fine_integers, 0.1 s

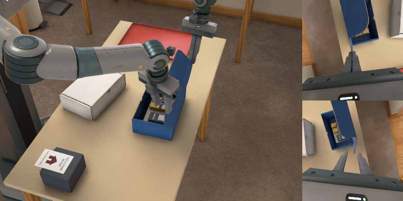R 738 -182 235, 5 22 -97, 92 -39 -4, 40. L 766 154 186, -6 -24 -97, -100 7 5, 2. Base. Camera 967 -1016 1106, -22 68 -70, 95 30 -1
73758,-18223,23501,-24754,-16394,-2455,4000,76555,15449,18613,19966,-21370,1972,192,0,0,0

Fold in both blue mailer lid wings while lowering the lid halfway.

73820,-18192,23485,-24801,-16385,-2461,4001,76515,15463,18568,19893,-21333,1986,49,-3,3,2
